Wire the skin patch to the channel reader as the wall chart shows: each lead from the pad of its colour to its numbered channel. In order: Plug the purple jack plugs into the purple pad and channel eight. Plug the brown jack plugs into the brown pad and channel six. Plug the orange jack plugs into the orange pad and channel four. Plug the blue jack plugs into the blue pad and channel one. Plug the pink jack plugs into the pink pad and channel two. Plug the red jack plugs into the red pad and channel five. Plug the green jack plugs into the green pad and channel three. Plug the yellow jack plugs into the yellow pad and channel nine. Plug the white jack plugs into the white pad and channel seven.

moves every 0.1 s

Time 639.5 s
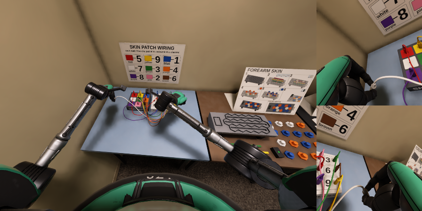C550 R524618350511597521563477574000t513536624i516558626m506544565r490542558l479541553e570594270 L434618362500599514529514405001t514465625i516443626m506455565r490458558l479459553e410593255 E500549

R477486519516514525500t502511497i502490497m500501498r500501498 L514485526506492472500t501492498
R476489519517514524500t503512496i502488496l500501499e481505498 L514489526507492472500t501493498
R475493518517514524500t503513495i502487495e481504497 L515494526507492472500t501492497i501508497
R471500520516513524500m500500499e476503497 L517502528506492473500t501490497i501510497m500500499r500500499l500499499
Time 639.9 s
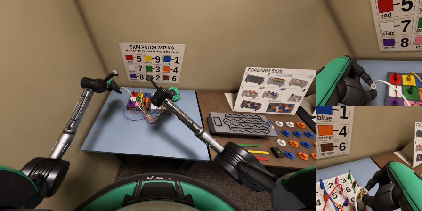C550 R513613359483588544583489555000t513537624i517558626m506545563r490543557l478542551e562596269 L442613374537589525544507410001t514465625i516443626m506455565r490458558l479459553e418595259 E500549

R467508522514512522500t502512496i501489496r500500499e472501499 L519511529505493476500t502489496r500499498
R469525521509508513500t503513496i501488496 L518529523504495485500t502488496i502511496m500500498l500499498
R475540518504503505500i501487495 L514542516502498494500t502486495i502513495
R485544510 L509544508
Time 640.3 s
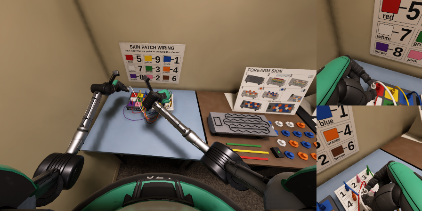C550 R500622368472577557590500544000t513536624i516557625m506545563r490543556l478542551e551596269 L450623384555577532551499414000t514464624i516443626m506455564r490457556l478458551e427597263 E500549

R494539503l500500499e497498503 L504537503
R499529499e505497506 L501528499t502487496r500500499
R501519500e504497505 L500518499t502489496i502511496m500500499
R501510500500500500500t503511497i502489497 L500509499t502490497i502510497
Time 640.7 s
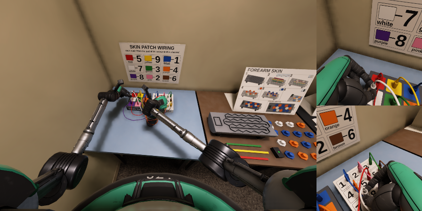C550 R498634369472577558590500544000t513536624i516557625m506545563r490543556l478542551e550595271 L451635385555577532551500414000t514464624i516443626m506455563r490457556l478458551e429597264 E500549

Rt502507498i501493498 Lt502493498i501506498
Rt502506498i501494498m500500501r500500501l501499501 Lm500500502r500500501l501500501
Rm500500502r500499502l501499502 Lr500501502l501501502
Lt501493498
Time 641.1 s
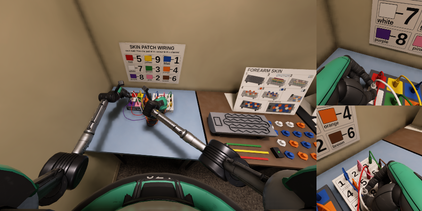C550 R498635369472577558590500544001t513535624i516557625m506545564r490542557l479541552e550595271 L451636385555577532551500414001t514464624i516442626m506455564r490458557l479459552e429597263 E500549

Rm500499502
Rt502509498i501491497 L500500500t501491497i501509497m500500501
R500501500500500502500t503511497i502490497m500500499 L501502500500500499500t502490497i502511497m500500499r500499499l500499499
R500502500500500503500r499501499l500501499 L502504500
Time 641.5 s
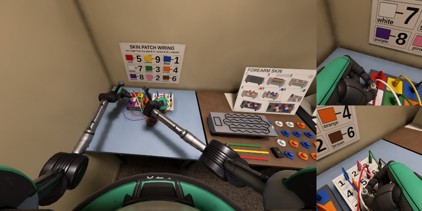C550 R498636369471576558590501544000t513536624i516557625m506544565r490542558l479541552e550595271 L451636385555577532551500414000t514464624i516443626m506455565r490458558l479459552e429597263 E500549

R501502500499500504500m500501498r499501498 L503504500500500498500t502490497
R500501500499500505500 L504502501500500498500m500500499r500500499l500500499
R500500500500500505500 L503500501500500498500
R500500500 L502500500
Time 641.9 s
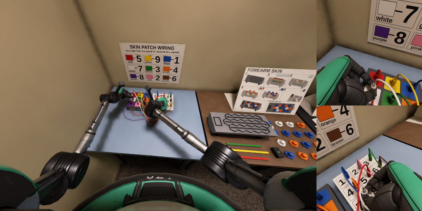C550 R498636369466574557590508544000t514536624i517557626m506545563r489543556l478542551e551596270 L452637385558575532550498414000t514464624i517443626m506455563r490457556l478459551e430597264 E500549

R500502500 L500501500
R500503500 L500503500
R500503500 L500504500
R500503500 L500504499
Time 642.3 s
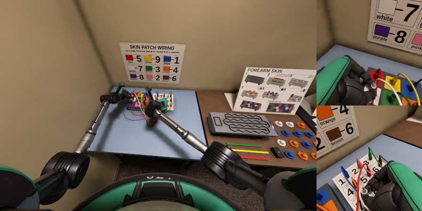C550 R498637370466574557589508544000t514536624i517557626m506545563r489543556l478542551e551596270 L453638385558575532551498414000t514464624i517443626m506455563r490457556l478459551e430597264 E500549

R500504500 L500504499
R500504500 L500505500
R500504500 L500505500t501488497i501511496
R500505500 L500506500t501486496i501513495
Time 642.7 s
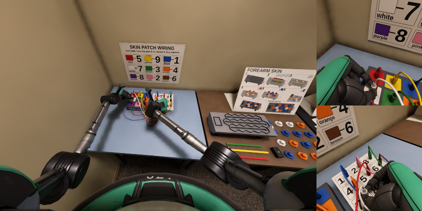C550 R498639370466574558590507544000t515536624i517557626m506545563r489543556l478542551e551596270 L452640385558575532551498414000t515464624i516443626m506455563r490457556l478459551e430597264 E500549

R500505500t502513496i501487495 L500507500t501484495i502516494
R500506500t502515495i502485494 L500506500t502482493i503517493
Rt502517494i502483493 L500506499t502480492i504521491
Rt502519493i503482492 Lt502478492i504523490
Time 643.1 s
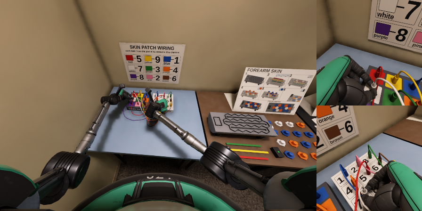C550 R498640370466574558590507544000t515536624i516557625m506545563r489543556l478542551e551596270 L452640385558575533551499414000t515464624i516444626m506455563r490457556l478459551e430597265 E500549

Rt502521492i503480491
R500501501t503522491i504479491 L501500501r499499499
R500500501 L501500501
Rt503522492
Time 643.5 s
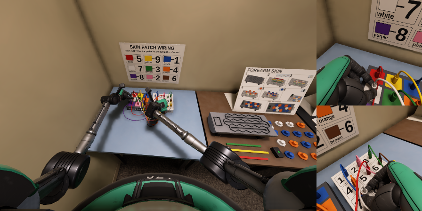C550 R498639370466574557590507544000t514537624i516557625m507545563r489543556l478542551e551596270 L452640385558575532551498414000t515464624i518444626m506455563r490457556l478458551e430597264 E500549

hold
hold
hold
R500503500t504523491i504478490 L500502500t503477491i503524489
R500505500499500501500 L500504500
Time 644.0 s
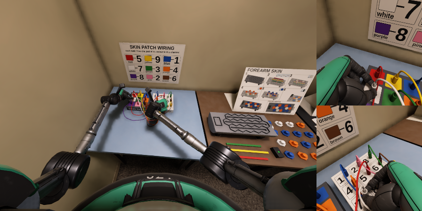C550 R498639370466574558590507544000t514537624i516557625m507545563r489543556l478542551e551596270 L452640385558575532551498414000t515464624i517444626m506455563r489457556l478458551e430597264 E500549

R500508499 L500507500
R500510499i503477490 L500510500
R500512500 L500513499
R500513500 L500514500
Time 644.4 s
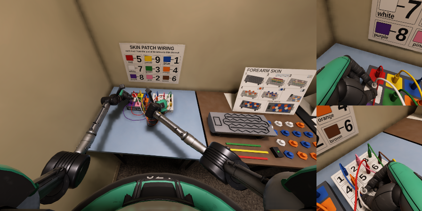C550 R498640370465574558589508544000t515537624i516557625m507545563r489543556l478542551e550596270 L452641386558575533551499414000t516464624i516444626m506455563r489457556l478458551e430597265 E500549

R500513500 L500512500
R500511500 L501511500498500500500
hold
hold
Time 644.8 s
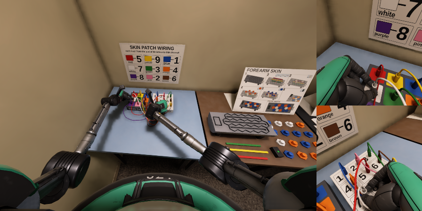C550 R498641370465574558589508544000t515537624i516556625m507545563r489543556l478542551e550596270 L452642386558574533551499414000t516464624i516445626m506455563r489457556l478458551e430597266 E500549

R500507501i504478490 L501507500
R500503501t502517494i503484494m500500502r500499502l501499501 L501504500t500483494i503516493m500500502r500501502l500501501
R500501501t500504498i500497498m500497505r501497504l501498505 L501502501t500496498i501503498m500501507r500501503l501501503
R500499500t500495500i499505500m500499509r500498506 L500500500t499504500i499494500m500501506r500502508l501502507
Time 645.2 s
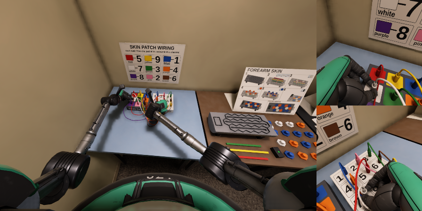C550 R498641369465574557589508544000t515536624i516558626m507543567r490541559l479540554e550596269 L452642385558575532551498414000t516465624i516443625m506456567r490458558l478460553e430597264 E500549

R501499498t500494500i498506500m500500509r500499504 L499499499t499505500i499493500m500501508r500501505l501501505
R503498496t501494500i499506500m500500504r500500503l500500502 L497497498t499505500i499493500
R506492494t500495500m500500503r500500502l500500502 L496493498i499496500r500500502l500500502
R509485493500499501500i499504500m499500503r500500502 L495490497t500501500i500499500m500500501
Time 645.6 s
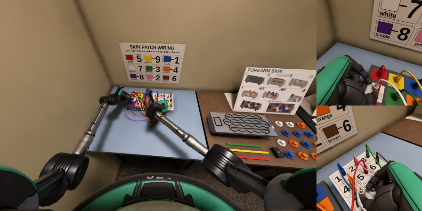C550 R499639367465575557589508544009t515530624i515563625m507543574r490540563l479540558e552597268 L451640384558575532551498414009t515470624i515436625m506457574r490459564l478461558e430597263 E500549

R519479489501494500500m499501503r500500502l500500502 L493484494m500500501r500500502
R529477484501489498500m500501501r500500502e547505485 L489479490500500501500l501500501
R540478481501484497500t500501500m500500499r500500502e562501482 L485476487r500501501
R546480481501480497500t500502500i499501500l500499501e569494479 L482476484500500501500
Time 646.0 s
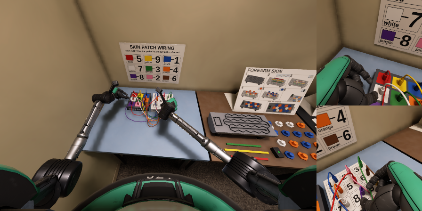C550 R512630360458575551581505559011t515529624i515565625m506544575r490540566l478540559e570599262 L445631380557576532551498414008t515470624i515437625m506457574r490459565l479461559e425598259 E500549

R547484481501479496500i500499500e569487477 L481479482500500501500r500501501
R544486483502480496500i500498500e564479479 L481482481500500501500
R538488485501485498500 L484486484500500501500
R531489488500491499500l501500500 L488488488
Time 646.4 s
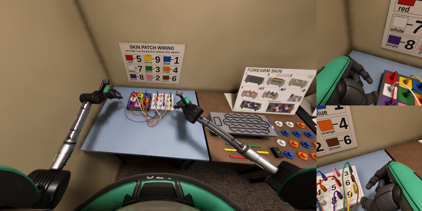C550 R530625353450576541564501577008t515531624i515563625m506543574r490540566l478539560e595592253 L438624372555577533551500414008t515470624i515437625m506457574r490460566l479461559e419599252 E500549

R521490492500496499500 L493490493
R512492496 L496492497
R505495498 L498495499
hold
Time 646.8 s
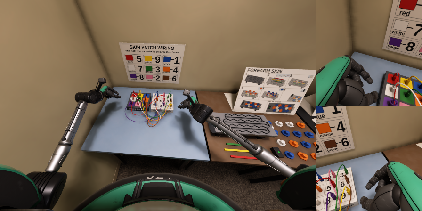C550 R534622351450577540563501578008t515530624i515563625m506543574r490540566l479539560e602588250 L436621371555577532551499414008t515470624i515437625m506457574r490460566l479461559e417598250 E500549

hold
hold
hold
hold
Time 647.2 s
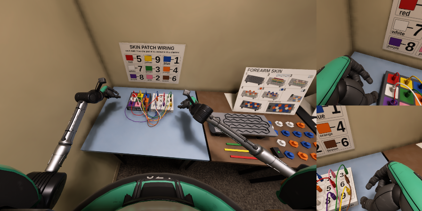C550 R534622351450577540563501578008t515530624i515563625m506543574r490540566l479539560e602588250 L437621371555577532551499414008t515470624i515437625m506457574r490460566l479461559e417598250 E500549

hold
hold
hold
hold
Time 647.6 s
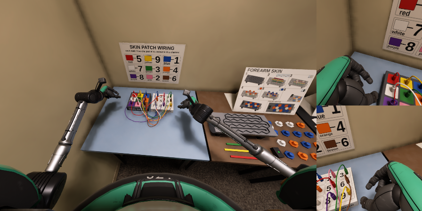C550 R534622351450577540563501578008t515530624i515563625m506543574r490540566l479539560e602588250 L437621371555577532551499414008t515470624i515437625m506457574r490460566l479461559e417598250 E500549

done
